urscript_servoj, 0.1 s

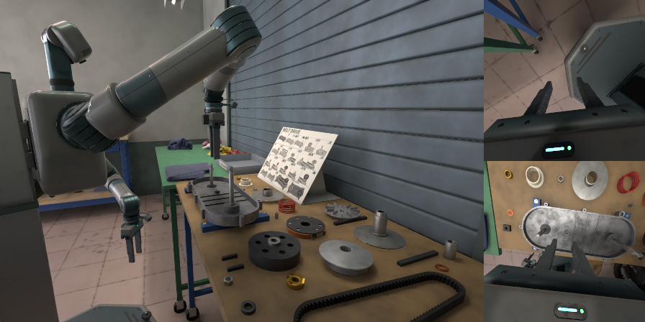R joints 132 40 -124 122 -65 71 -88, 497 -194 1005, 0 0 -100, -39 -92 0, 38. L joints 34 36 -99 124 29 -84 50, 265 138 512, 0 0 -100, -71 -71 1, 63. Torso joints 624. Base. Camera -85 -962 1188, 67 71 -21, 73 -69 -1
servoj([2.3083, 0.6935, -2.1574, 2.1270, -1.1272, 1.2386, -1.5425]) # right
rq_move(179) # right
servoj([0.5947, 0.6334, -1.7199, 2.1631, 0.4998, -1.4740, 0.8692]) # left
rq_move(129) # left
set_torso([0.624])
set_base([0.000, 0.000, 0.0000])

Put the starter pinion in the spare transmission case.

servoj([2.3085, 0.6941, -2.1573, 2.1265, -1.1267, 1.2391, -1.5435]) # right
servoj([0.5630, 0.5410, -1.7340, 2.0604, 0.4719, -1.4579, 0.8843]) # left
set_base([0.000, 0.000, 0.0005])
